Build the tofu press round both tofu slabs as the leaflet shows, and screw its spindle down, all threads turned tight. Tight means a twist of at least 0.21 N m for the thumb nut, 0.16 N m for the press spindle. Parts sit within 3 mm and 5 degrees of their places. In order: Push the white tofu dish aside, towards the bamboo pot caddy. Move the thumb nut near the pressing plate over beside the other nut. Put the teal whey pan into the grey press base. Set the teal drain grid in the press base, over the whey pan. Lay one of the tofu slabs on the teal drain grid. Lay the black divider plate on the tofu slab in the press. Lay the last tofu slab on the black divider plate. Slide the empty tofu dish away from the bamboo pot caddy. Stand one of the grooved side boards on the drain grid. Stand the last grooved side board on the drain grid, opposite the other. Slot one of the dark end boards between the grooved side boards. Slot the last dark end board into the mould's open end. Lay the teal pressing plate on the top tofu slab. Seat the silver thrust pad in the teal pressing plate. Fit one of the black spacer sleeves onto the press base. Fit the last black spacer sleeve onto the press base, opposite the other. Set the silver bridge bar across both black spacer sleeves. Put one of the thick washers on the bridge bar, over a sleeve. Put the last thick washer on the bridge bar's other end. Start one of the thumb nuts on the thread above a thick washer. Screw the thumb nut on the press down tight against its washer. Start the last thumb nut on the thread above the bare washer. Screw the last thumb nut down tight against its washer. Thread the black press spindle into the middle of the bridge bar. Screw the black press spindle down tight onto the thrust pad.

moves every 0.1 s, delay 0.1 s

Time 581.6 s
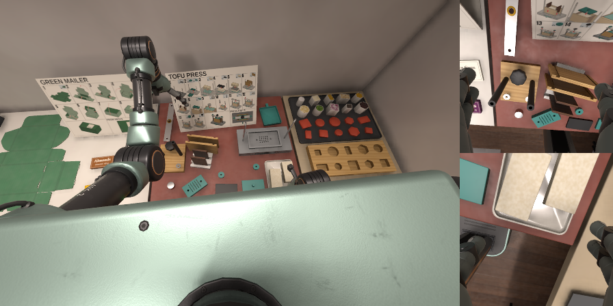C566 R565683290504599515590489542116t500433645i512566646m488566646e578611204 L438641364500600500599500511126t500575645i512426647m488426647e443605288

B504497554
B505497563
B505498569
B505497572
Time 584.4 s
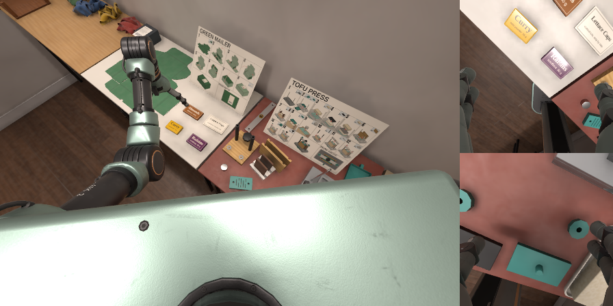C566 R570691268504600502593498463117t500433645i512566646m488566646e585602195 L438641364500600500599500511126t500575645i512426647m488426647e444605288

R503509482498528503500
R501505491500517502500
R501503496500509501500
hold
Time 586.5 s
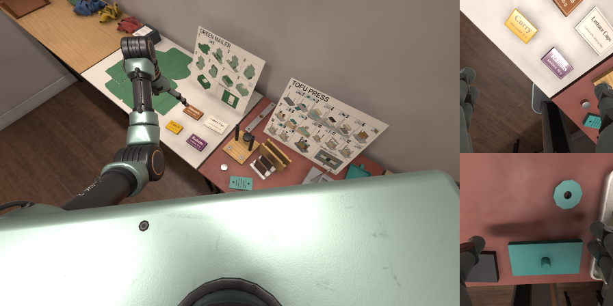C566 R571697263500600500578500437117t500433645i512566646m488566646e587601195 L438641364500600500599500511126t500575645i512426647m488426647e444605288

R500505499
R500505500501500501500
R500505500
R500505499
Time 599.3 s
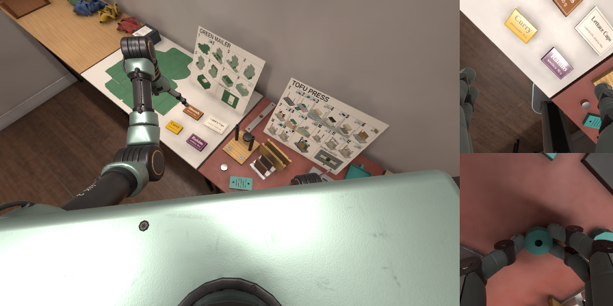C567 R566703285498600501400498504023t500480645i512520646m488520647e578616210 L438641364500600500599500511126t500575645i512426647m488426647e444605288

hold
hold
Rt500505499i500497499m500495499
Rt500499500i500499500m500499500
Rt500498500i500501500m500502500
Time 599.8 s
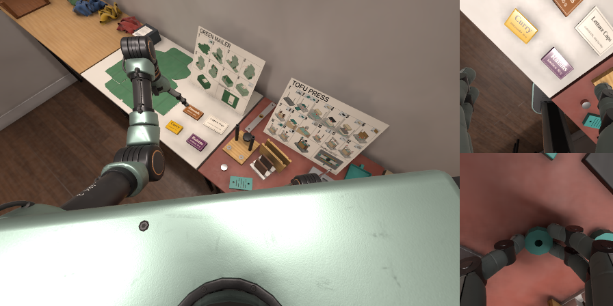C567 R566703285498600501400498504024t500479645i512520646m488520647e578616210 L438641364500600500599500511126t500575645i512426647m488426647e444605288

Rt500497500i500503500m500503500
Rt500497500i500504500m500504500
Rt500492500i500509500m500508500
Rt500485500i500516500m500515500
Rt500478500i500523500m500522499
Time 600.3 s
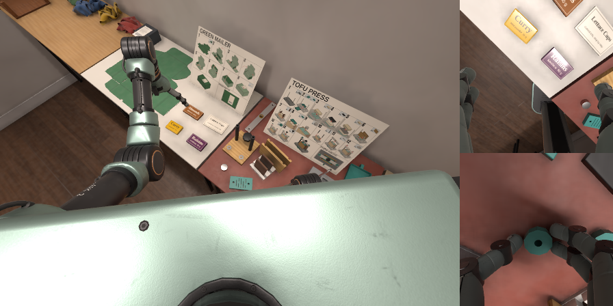C567 R566703285498600501400498504037t500473645i512526646m488526647e578616210 L438641364500600500599500511126t500575645i512426647m488426647e444605288

Rt500474500i500527500m500526499
Rt500473500i500529500m500528500
Rt500480500i500523500m500523500
Rt500485500
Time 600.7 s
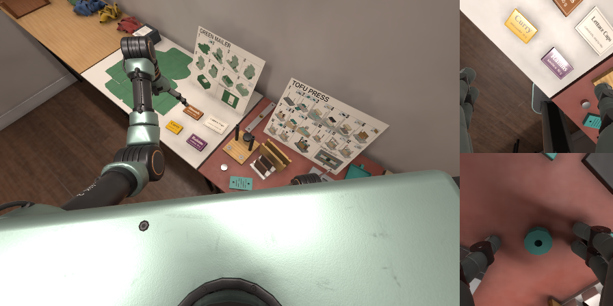C567 R566703285498600501400498504097t500443646i512557647m488556647e578616210 L438641364500600500599500511126t500575645i512426647m488426647e444605288

Rt500491500
hold
Rt500499500
hold
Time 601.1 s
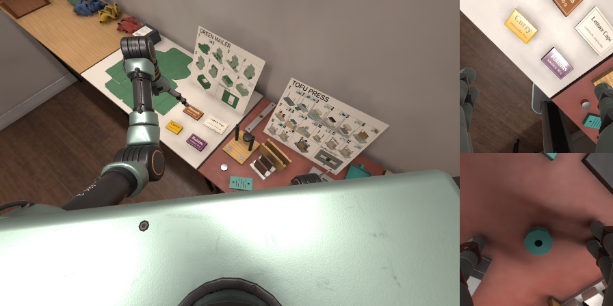C567 R566703285498600501400498504118t500431646i512566647m488566647e578616210 L438641364500600500599500511126t500575645i512426647m488426647e444605288

Rm500501500
hold
hold
R500499499
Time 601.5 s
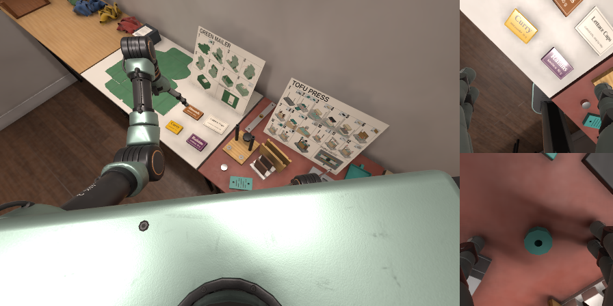C567 R566703285498600501400498504118t500432646i512566647m488567647e578616210 L438641364500600500599500511126t500575645i512426647m488426647e444605288

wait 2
R500495499
R500488498
R501481498499505501500
R502476498497514504500
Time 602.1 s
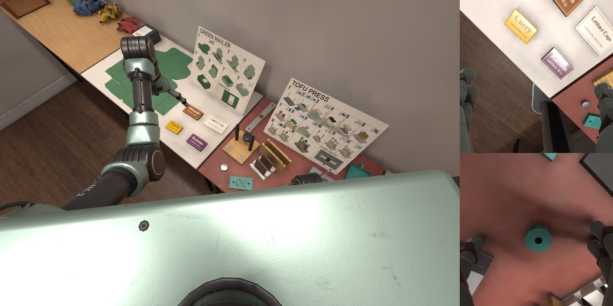C567 R566699284498600501400498505118t500432646i512566647m488567647e580614209 L438641364500600500599500511126t500575645i512426647m488426647e444605288

R512475495494525504500
R529477489489534501500
R542480485486537498500
R551482483484536495500
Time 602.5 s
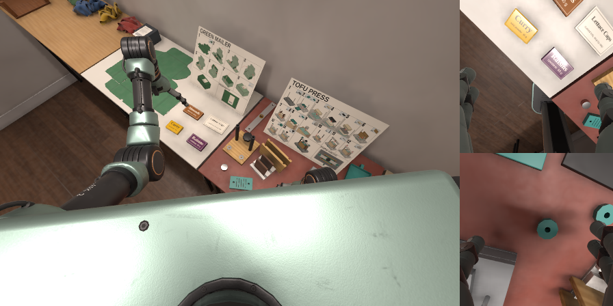C566 R574689281494599491411499545118t500432646i512566647m488567647e604605215 L438641364500600500599500511126t500575645i512426647m488426647e444605288

R554484484484534492500
R555483488485532490500
R555484494486532489500
R556483501487536488500
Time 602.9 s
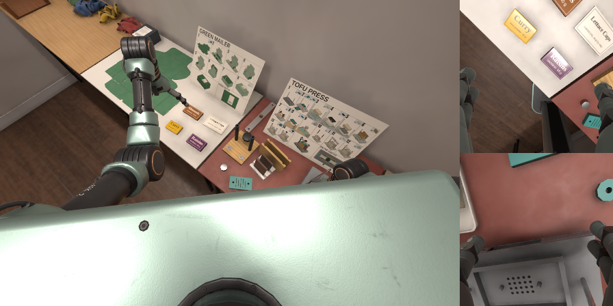C567 R597682275496596471444522580118t500432646i512566647m488567647e628585230 L438641364500600500599500511126t500575645i512426647m488426647e443605288

R556484509490540487500
R552488517495543487500
R549493522499546487500
R544498525503547488500
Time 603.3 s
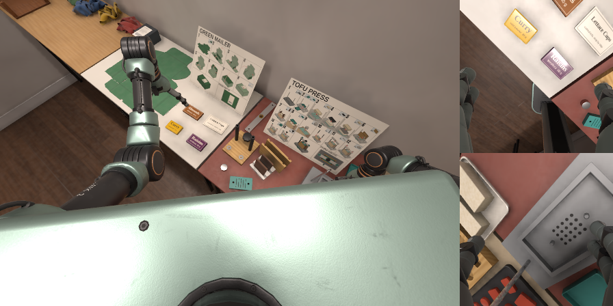C567 R621677280493593463506538592118t500432646i512566647m488567647e637569244 L438641364500600500599500511126t500575645i512426647m488426647e443605287

R541502526506547489500
R540505525508545489500
R539508525509544489500
R538510526510544490500
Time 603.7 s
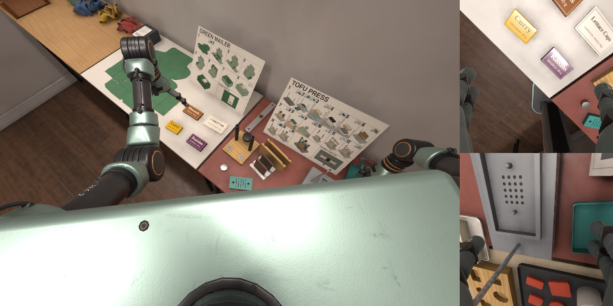C567 R640679292487597479570524567118t500432646i512566647m488567647e636570246 L438641364500600500599500511126t500575645i512426647m488426647e443605287

R536511527511545491500
R532512526510545491500
R527513525508546492500
R520514524504547494500
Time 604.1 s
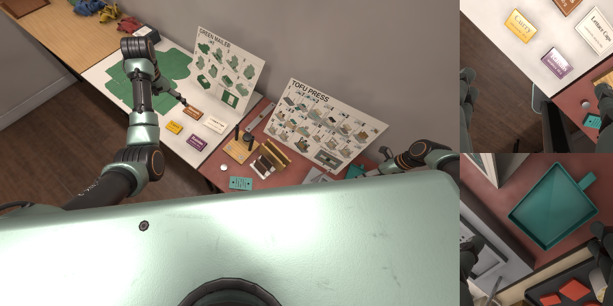C567 R656684305493600500599507507118t500432646i512566647m488567647e632581246 L438641364500600500599500511126t500575645i512426647m488426647e443605288

R511513519501543495500
R503509511498533497500
R499504504497522498500
R498501500497513499500
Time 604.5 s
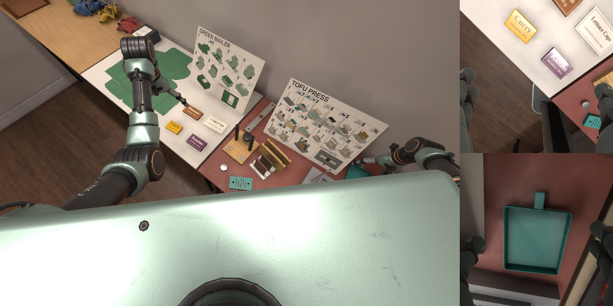C567 R661689312499600502588502452118t500432646i512566647m488567647e626590251 L438641364500600500599500511126t500575645i512426647m488426647e443605287

R498499498498506499500
hold
hold
hold
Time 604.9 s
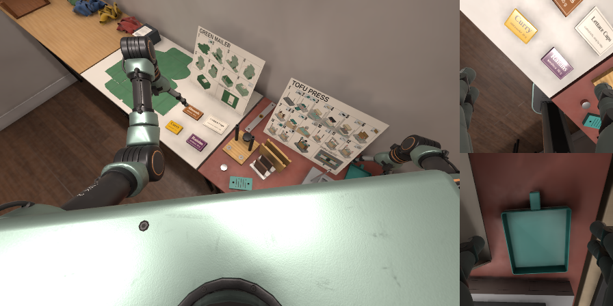C567 R660690312500600500583500444118t500432646i512566647m488567647e626591252 L438641364500600500599500511126t500575645i512426647m488426647e443605288

hold
hold
R498498499
R498498499
R498498499
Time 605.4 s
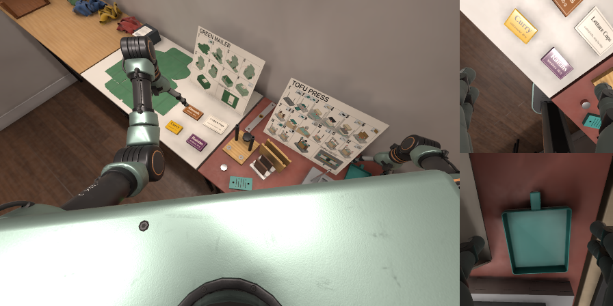C567 R660689312500600500583500445118t500432646i512566647m488567647e626591252 L438641364500600500599500511126t500575645i512426647m488426647e443605287

hold
hold
R500503500
R501508500
R501513500500499500500
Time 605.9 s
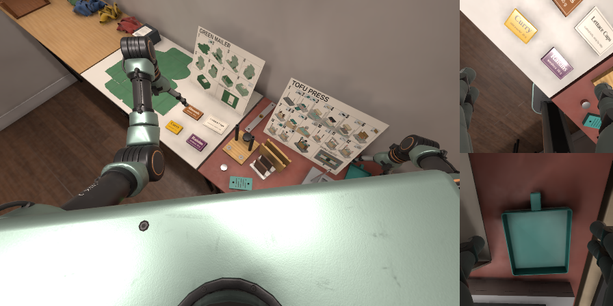C567 R660691313500600500583500445118t500432646i512566647m488567647e624593253 L438641364500600500599500511126t500575645i512426647m488426647e443605288

R501516500
R499518500
R499517499
R499512499
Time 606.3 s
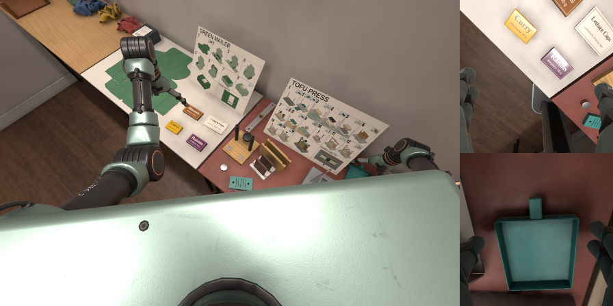C567 R661699313500600500584500445118t500432646i512566647m488567647e619598259 L438641364500600500599500511126t500575645i512426647m488426647e443605287

R499508499
hold
hold
hold
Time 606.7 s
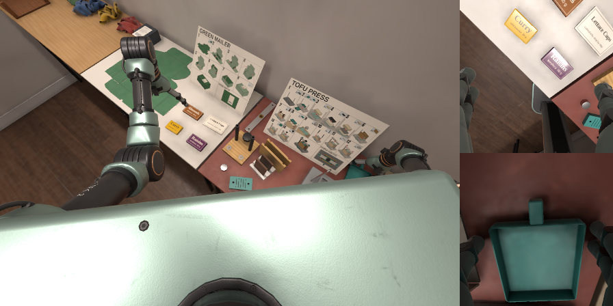C567 R661702313500600500584500445118t500432646i512566647m488567647e617600262 L438641364500600500599500511126t500575645i512426647m488426647e443605287

hold
Rt500504500i500496500m500496500
R499499499t500505500i500495500m500495500
hold
Rt500503500i500496500m500496500
Ri500496500m500496500
Rt500502500i500496500m500496500
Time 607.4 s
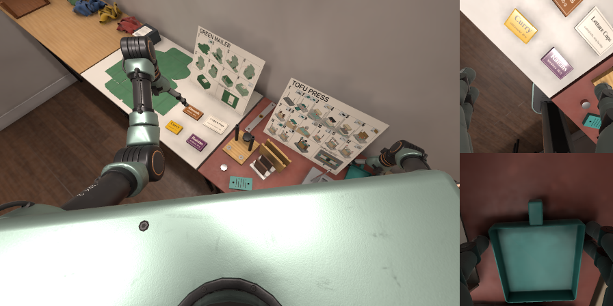C567 R661702313500600500584500445105t500438646i512560647m488560647e617600262 L438641364500600500599500511126t500575645i512426647m488426647e443605287

Rt500503500i500496500m500496500
Ri500495500m500495500
Rt500503500
Rt500498500i500495500m500495500
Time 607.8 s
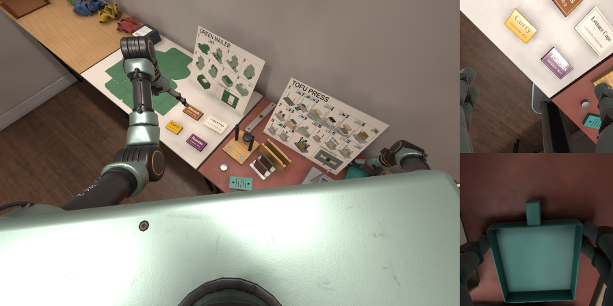C567 R661702313500600500584500445099t500440646i512556647m488556647e617600262 L438641364500600500599500511126t500575645i512426647m488426647e443605287

Rt500502500i500499500m500499500
Rt500507501i500496501m500496501
Rt500512501i500495501m500495501
Rt500511501i500493501m500493501
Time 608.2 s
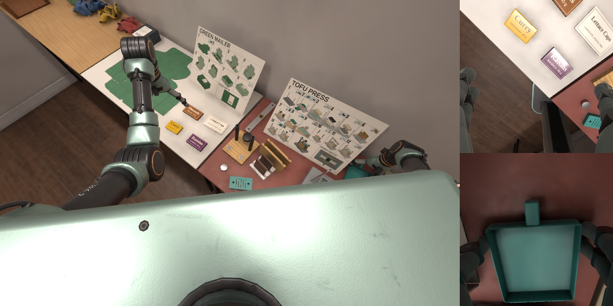C567 R661702313500600500584500445097t500441646i512555647m488555647e617600262 L438641364500600500599500511126t500575645i512426647m488426647e443605287

Rt500511500i500491500m500491500
Ri500490500m500490500
hold
Rt500511501
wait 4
Ri500493501m500493501
hold
hold
R499490498
R500481499501500499500
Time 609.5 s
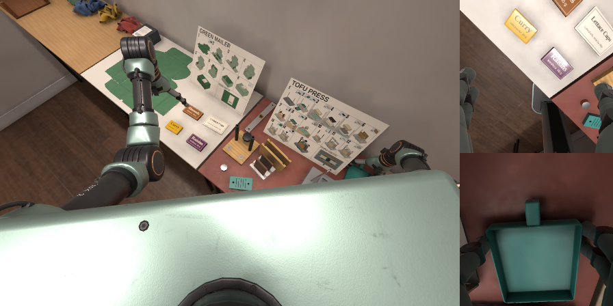C567 R661702313500600500584500445097t500441645i512555647m488555647e618599260 L438641364500600500599500511126t500575645i512426647m488426647e443605287

R502472498504497497500
R502467495507492495500
R495468487507481500500
R487471478505470507500
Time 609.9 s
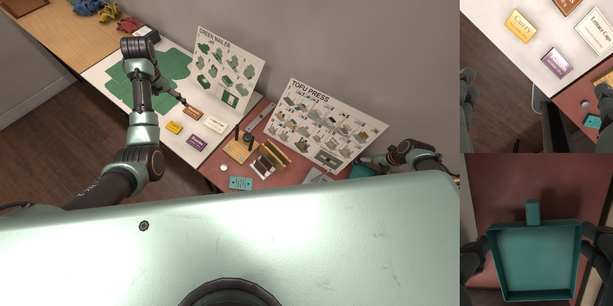C567 R661690312505600507588499453097t500441645i512555647m488555647e629586246 L438641363500600500599500511126t500575645i512426647m488426647e443605287

R480479474503477515500
R475486474501489521500
R471487476501495524500
R466482482504492525500
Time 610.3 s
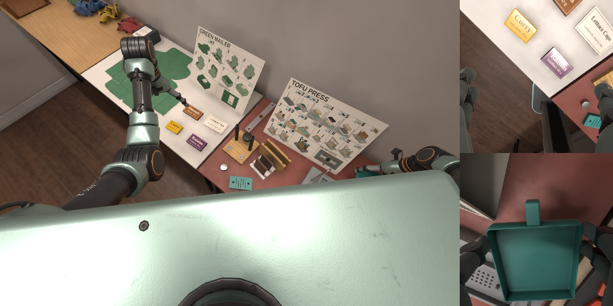C567 R652682302479597509595522479097t500441645i512555647m488555647e636571244 L438641364500600500599500511126t500575645i512426647m488426647e443605288

R462478489508488525500
R456478491511478522500
R450480490513466516500
R450486487513458509500
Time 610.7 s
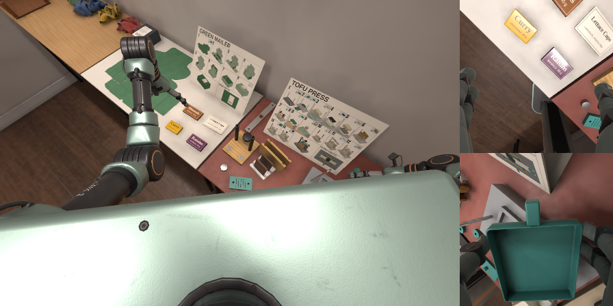C567 R633675297447584509584553508097t500441645i512555647m488555647e637566245 L438641364500600500599500511126t500575645i512426647m488426647e443605288

R453492483513454505500
R460497479512454502500
R466499476511454500500
R470500474510454499500
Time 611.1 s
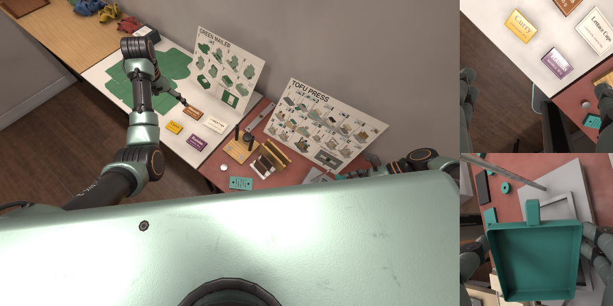C567 R614672288443581485554550567097t500441645i512555647m488555647e638564246 L438641364500600500599500511126t500575645i512426647m488426647e443605287

R474501474510455499500
R477502474510456498500
R479503474510456497500
R480504472509456496500
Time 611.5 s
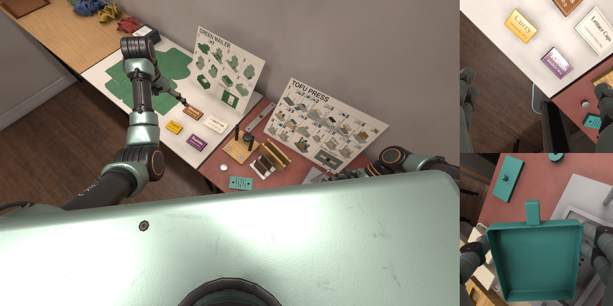C567 R604674277464586465497537593097t500441645i512555647m488555647e637566244 L438641364500600500599500511126t500575645i512426647m488426647e443605288

R479504469509457494500
R479503466509464492500
R480503463508474490500
R480505462507480491500
